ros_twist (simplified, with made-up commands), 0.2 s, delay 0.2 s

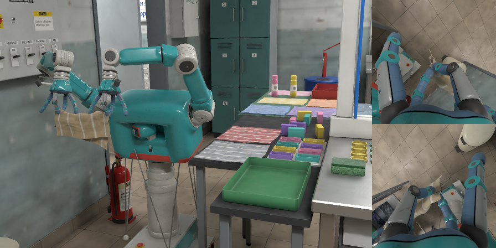R 505 -188 194, 30 3 -95, -95 -10 -30, 1, tips 0 -6 121, 83 0 119, 0 8 121, -75 0 122. L 488 25 195, 31 3 -95, 95 8 31, 0, tips 0 5 122, 75 0 122, 0 -8 122, -75 0 122. Base. Camera 1781 856 509, -90 -36 -24, -36 93 -3

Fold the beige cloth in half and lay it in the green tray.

right_twist: {linear: {x: -0.001, y: 0.000, z: 0.000}, angular: {x: 0.00, y: 0.00, z: 0.00}}
right_gripper: {position: 0.000}
right_thumb: {thumb_x: 0.000, thumb_y: 0.000, thumb_z: 0.000}
right_index: {index_x: 0.000, index_y: 0.000, index_z: 0.000}
right_middle: {middle_x: 0.000, middle_y: 0.000, middle_z: 0.000}
right_ring: {ring_x: 0.000, ring_y: 0.000, ring_z: 0.000}
left_twist: {linear: {x: -0.001, y: 0.000, z: 0.000}, angular: {x: 0.00, y: 0.00, z: 0.00}}
left_gripper: {position: 0.000}
left_thumb: {thumb_x: 0.000, thumb_y: 0.000, thumb_z: 0.000}
left_index: {index_x: 0.000, index_y: 0.000, index_z: 0.000}
left_middle: {middle_x: 0.000, middle_y: 0.000, middle_z: 0.000}
left_ring: {ring_x: 0.000, ring_y: 0.000, ring_z: 0.000}
cmd_vel: {linear: {x: 0.311, y: 0.001}, angular: {z: -0.02}}
